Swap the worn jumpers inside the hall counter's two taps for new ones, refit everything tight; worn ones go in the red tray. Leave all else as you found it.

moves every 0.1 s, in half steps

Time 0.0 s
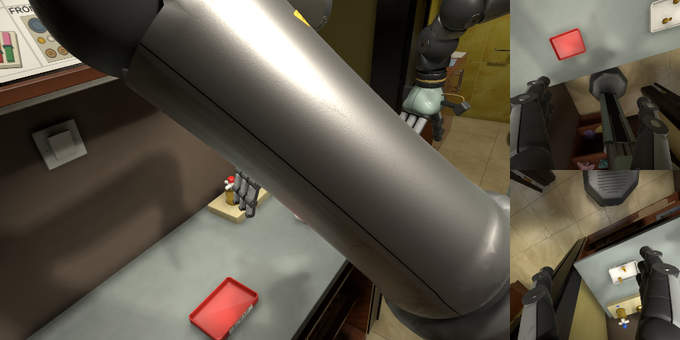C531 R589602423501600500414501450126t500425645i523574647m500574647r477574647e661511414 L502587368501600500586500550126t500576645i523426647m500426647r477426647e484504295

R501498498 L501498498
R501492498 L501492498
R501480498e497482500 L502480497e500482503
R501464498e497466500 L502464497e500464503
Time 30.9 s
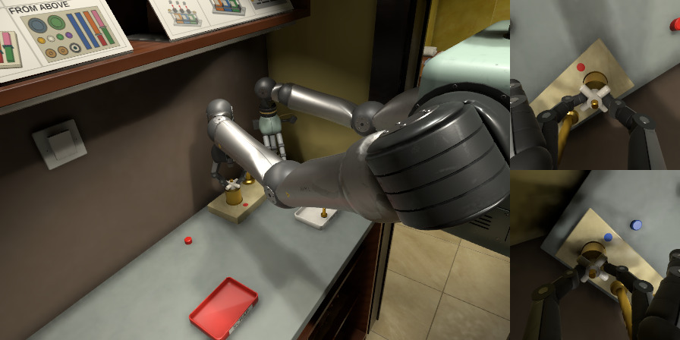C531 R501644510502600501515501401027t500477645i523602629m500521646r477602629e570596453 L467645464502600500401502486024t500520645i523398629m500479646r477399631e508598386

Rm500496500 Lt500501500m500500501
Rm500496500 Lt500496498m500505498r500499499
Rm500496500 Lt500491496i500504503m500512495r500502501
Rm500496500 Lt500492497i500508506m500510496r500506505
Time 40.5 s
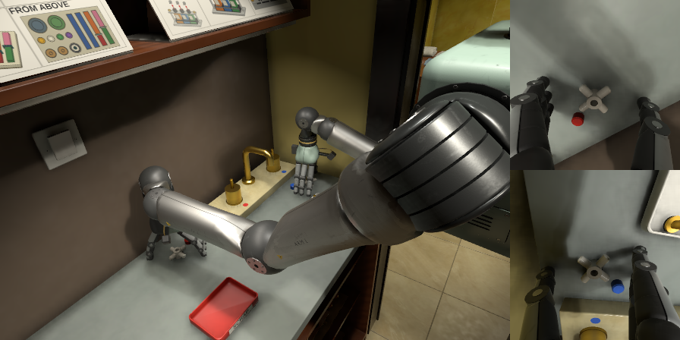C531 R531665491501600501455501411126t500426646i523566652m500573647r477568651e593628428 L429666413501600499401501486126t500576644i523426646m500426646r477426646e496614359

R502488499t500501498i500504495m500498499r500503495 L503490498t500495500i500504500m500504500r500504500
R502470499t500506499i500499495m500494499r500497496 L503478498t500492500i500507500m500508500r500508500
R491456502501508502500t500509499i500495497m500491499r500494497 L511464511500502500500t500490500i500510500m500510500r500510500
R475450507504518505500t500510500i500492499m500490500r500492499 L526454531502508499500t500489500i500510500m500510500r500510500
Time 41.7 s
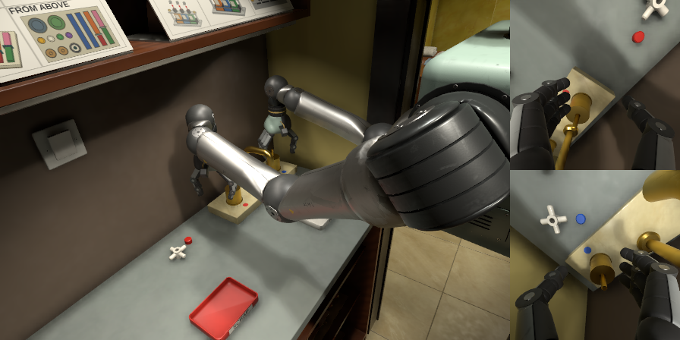C531 R506641504498600503402499479078t500449645i523545647m500545647r477545647e576609445 L459641452503600501401503512078t500550645i523455647m500455647r477455647e507603381

R469506539498560497500t500501500i500496500m500496500r500496500 L560498578498506501500t500497500i500505500m500504500r500504500
R478514534498552497500i500499500m500499500r500499500 L541514564497500502500t500499500i500501500m500501500r500501500
R487512523500536497500t500504500 L524518542t500495500r500501500
R495504506i500499500m500499500r500499500 L508510514501498502500i500501500m500502500r500502500
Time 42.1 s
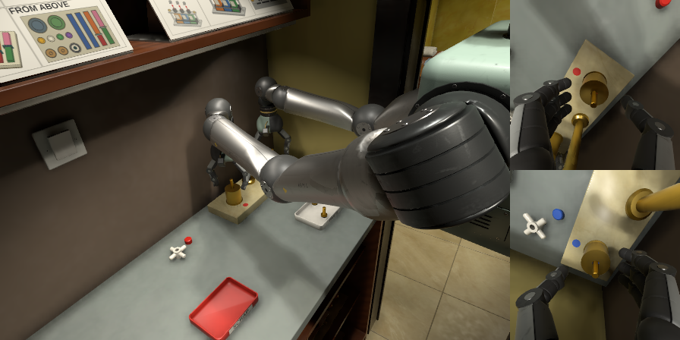C531 R501644511502600501401502512076t500450645i523544647m500544647r477544647e570597452 L467644464502600499401502512075t500549645i523457647m500456647r477456647e506595387

Rt500510500i500496500m500496500r500496500 L502500499t500490500i500504500m500505500r500505500
R504496495501500502500t500503500i500501500m500501500r500501500 Lt500498500i500499500m500499500r500499500
Ri500501500m500501500 Lm500498500r500498500
Rm500502500r500502500
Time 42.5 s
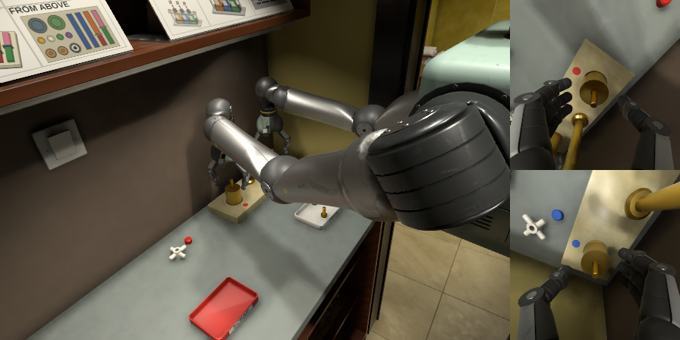C531 R501644510501600502401501512071t500455645i523543647m500543647r477544647e570598451 L467644464501600500401501512071t500545645i523457647m500457647r477456647e506595387

Li500499500r500499500
hold
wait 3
R502498496
hold
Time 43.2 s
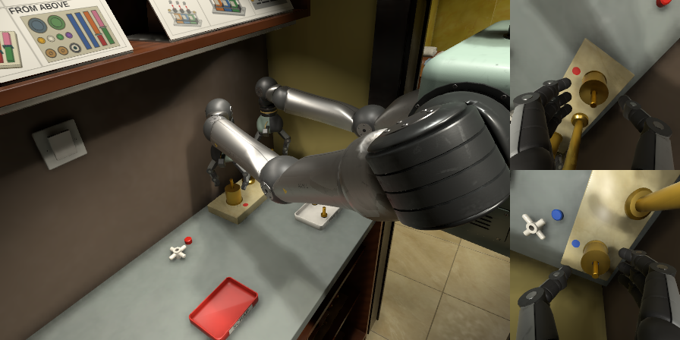C531 R501644510501600502401501512072t500454645i523543647m500543647r477544647e570598451 L466644464501600500401501512072t500546645i523456647m500456647r477456647e506595387

hold
hold
R501518494t500503500i500497500m500497500r500496500 L504518495t500497500i500503500m500504500r500503500
R498536494t500506500i500493500m500493500r500493500 L505538496500502500500t500494500i500507500m500507500r500507500
R499542496499498498500t500510500i500490500m500490500r500490500 L502544496t500490500i500510500m500510500r500510500
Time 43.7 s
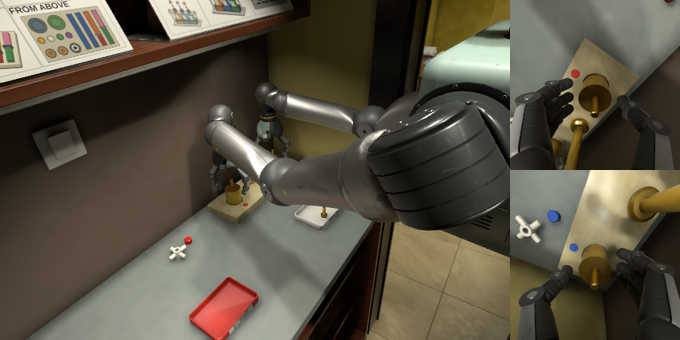C531 R501649510501600502401501512064t500457645i523539647m500539647r477539647e570598451 L467650464501600499401501513064t500542645i523460647m500461647r477460647e506596386

R500534497t500511500i500489500m500489500r500489500 L500534497500498500500t500489500i500511500m500511500r500511500
R503520498t500512500i500488500m500488500r500488500 L502520496t500488500i500512500m500512500r500512500
Rt500512500i500488500m500488500r500488500 L503504498t500488500i500512500m500512500r500512500
R503498498t500501500i500500499m500500499r500501500 Lt500488500i500507500m500498500r500511500
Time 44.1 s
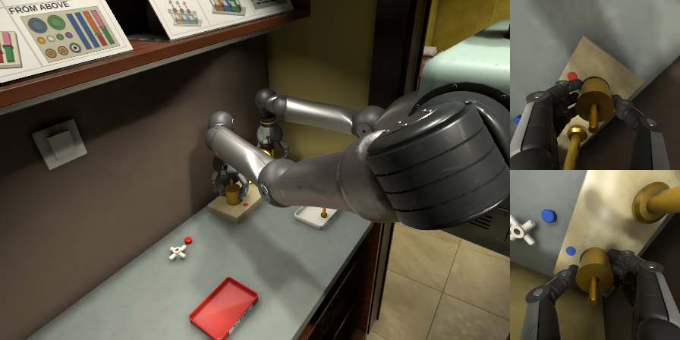C531 R501653510502600501401501511046t500467646i523526647m500531648r477526647e569598451 L467654464501600499401502512046t500532646i523474647m500469647r477474647e505596385

Rt500505498i500501499m500497498r500501499 Lt500495498i500500499m500503499r500500499
Rt500511497i500499499m500493498r500499499 Lt500490497i500500499m500508498r500500499
R502492496t500514496i500495499m500491499r500495499 L502494496t500487495i500503498m500513497r500502498
R502468496 L502468496
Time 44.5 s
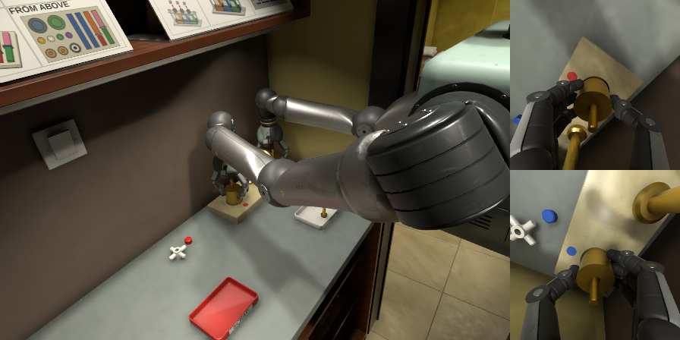C531 R501653510502600501401502511046t500469645i523525646m500532647r477526646e570598450 L467653464502600499401502512045t500530645i523475646m500467647r477475646e505596385

R500442497t500515496i500494499m500487498r500494499 L505442496t500485496i500506499m500516497r500506499
R500424497t500515496m500486497 L505426496501502502500
R500420497501500502500 L504422495
R500426497502500503500 L502426496501500502500
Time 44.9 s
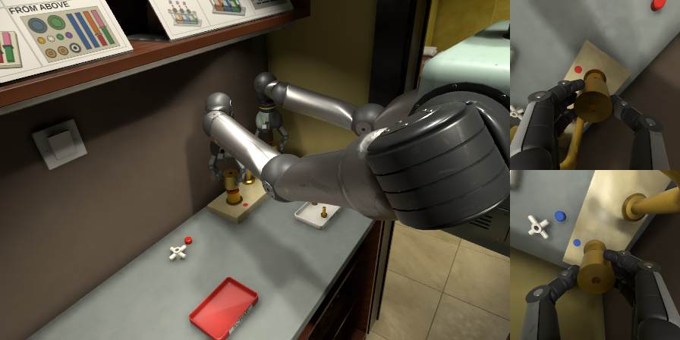C531 R501638510501600502401500512045t500469645i523521645m500532647r477525646e569597452 L467638464501600500401501512045t500530645i523477646m500467647r477476646e507595387

R503434498505500506500 L503436498504500502500
R503450498507500510500 L502456496505500504500
R506464495509500511500 L500470493507498502500
R523480485510494510500 L483484481507488502500
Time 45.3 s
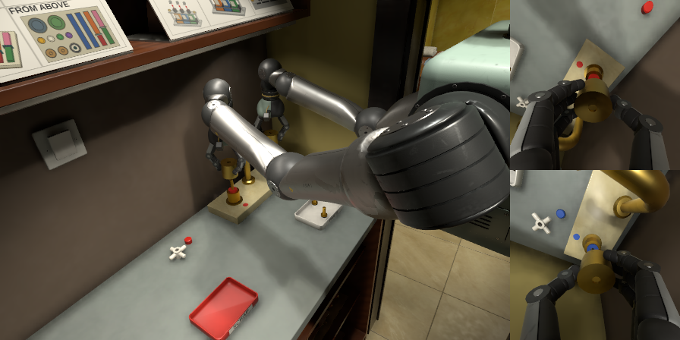C531 R502628509493599508401493511045t500469645i523521645m500532647r477525646e571599451 L466629464499600505401499511045t500530645i523477646m500467647r477476646e510595389

R544496469509488508500 L463496465507478502500
R560516457510484507500e559574475 L452512444506466501500
R567532449510482503500 L452528428503460498500
R565550443506484498500 L458546416500458497500
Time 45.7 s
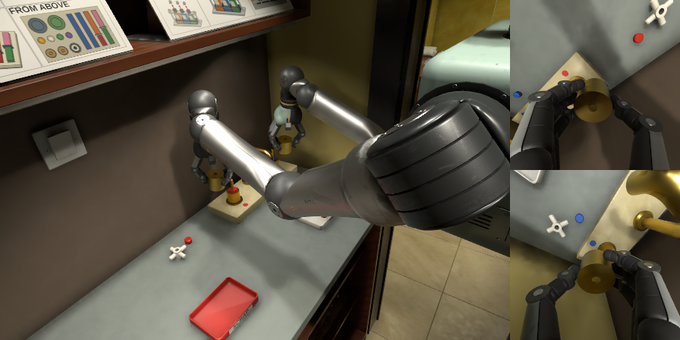C531 R515633500488598514401488498045t500469645i523521645m500532647r477525646e584616445 L456634451498600507401499484045t500530645i523477646m500467647r477476646e509603383

R557562439502486496500 L466558413498456497500
R544570436498492491500 L472568408494454495500
R523564435494500489500 L480568415492460493500
R499564433489508486500 L486570423491466494500
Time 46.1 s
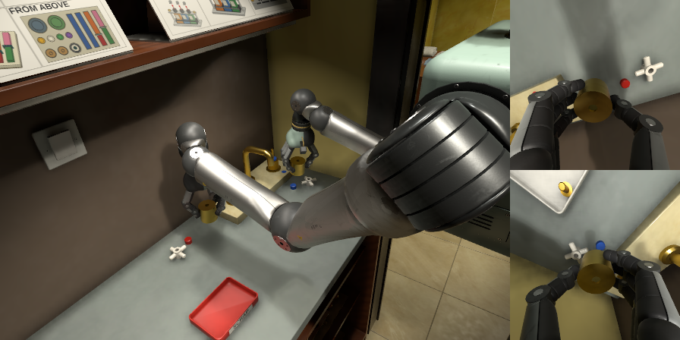C531 R522649486494599511400495494045t500469645i523521645m500532647r477525646e596627436 L450649432500600502411501454045t500530645i523477646m500467647r477476646e510614372

R479556433486518485500 L489566440492474496500
R477546437486524491500 L496558468
R486538445486526495500 L500552487497496500500
R496528468493516498500 L503532498
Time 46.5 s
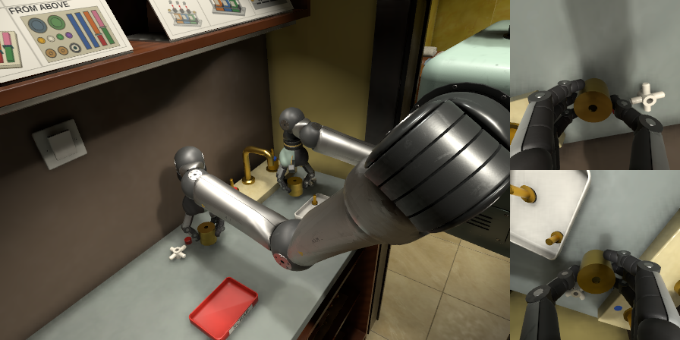C531 R518659473502600501401502511045t500469645i523521645m500532647r477525646e593627432 L449662426502600499416501446045t500530645i523477646m500467647r477476646e509619365

R503522490 L504516499
R504518499 L504504502
R503514500
hold
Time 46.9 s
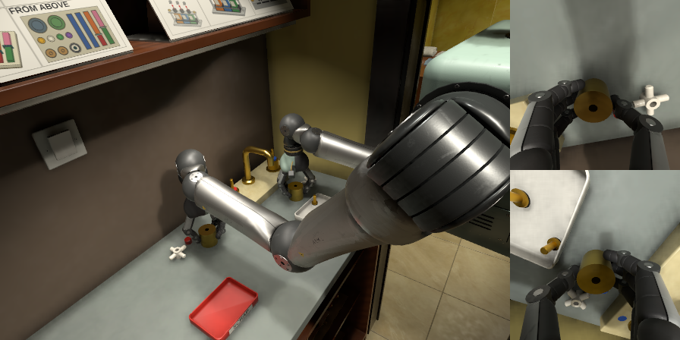C531 R518662473502600501401501512045t500469645i523521645m500532647r477525646e594628430 L449663426501600499416501446045t500530645i523477646m500468647r477477646e509620364

hold
R500498500
hold
hold
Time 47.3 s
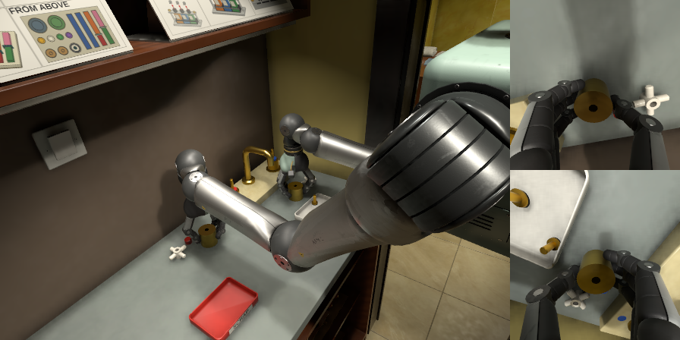C531 R518662473502600501401501512045t500469645i523521645m500532647r477525646e593628430 L449663426501600499416501446045t500530645i523477646m500467647r477477646e509620364

hold
R502498499
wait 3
Rt500514497r500495499 Lt500486496i500503499r500504499
R502502499t500507499m500493499r500497500 Lt500493499i500502500m500507499r500502500
R502504499t500499500i500501500m500500501r500501500 Lt500501500i500500501m500500501r500499500
Rm500501500 Li500499500m500499500
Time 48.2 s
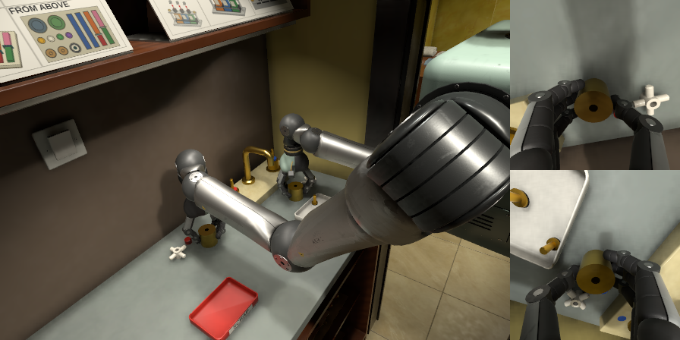C531 R518662473501600502401501512046t500468645i523521645m500532647r477525646e593628430 L449663426501600499416501446046t500531645i523476646m500467647r477476646e509620364

Rm500501500r500501500 Lr500499500
Rt500499500i500502500r500501500 L502500499t500500499i500499500m500499500r500499500
R503496500500498503500t500499500i500502500m500501500r500502500 L502496499t500501500i500498500m500498500r500498500
R506474508500492507500t500495500i500506501m500505500r500506500 L499482508501510502500t500505500i500493500m500495500r500493500
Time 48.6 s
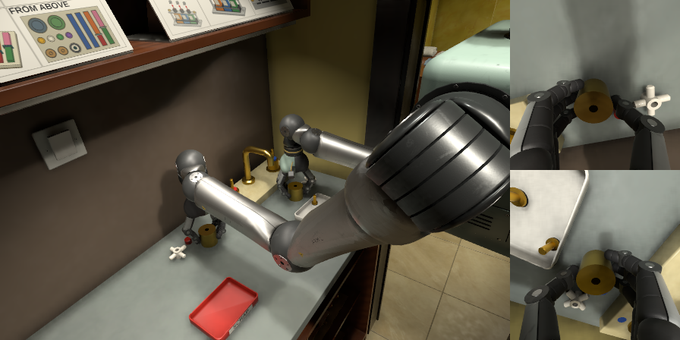C531 R518663473501600501401501511049t500467645i523523645m500534647r477527646e594628430 L449663426501600499416501446049t500532645i523475646m500465647r477475646e509620364

R513448517503486513500t500491500i500514501m500509499r500511500 L497464520503520500500t500510500i500487500m500492499r500488500
R526430533506480521500t500489500i500517501m500510499r500513500 L503452530502528499500t500511500i500485500m500490499r500486500
R534422547509480526500i500515500r500511500 L512448539502532499500r500488501
R517418558510488523500t500496500i500509500m500502500 L525450546503534500500m500496500
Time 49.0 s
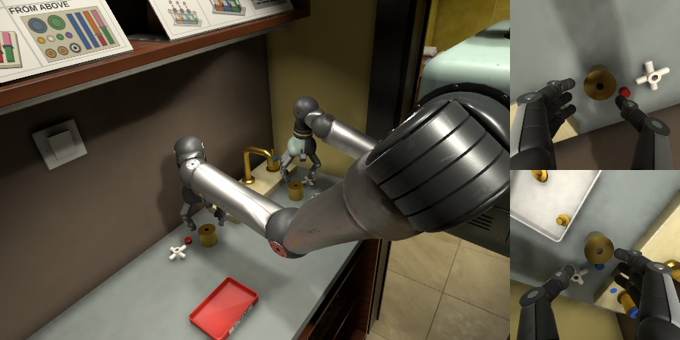C531 R522649480486599505401486498068t500458645i523539646m500543646r477539646e596630428 L449654432502600500407502463068t500542645i523461646m500456646r477461646e508615370

R489420564509498516500t500498500i500504500 L536454550502534499500m500499500
R458430570503510508500m500499500 L543460556500530500500m500502501r500499500
R436444571497522500500 L547468558500528500500m500503500
R428468568494532492500 L548476559502524499500
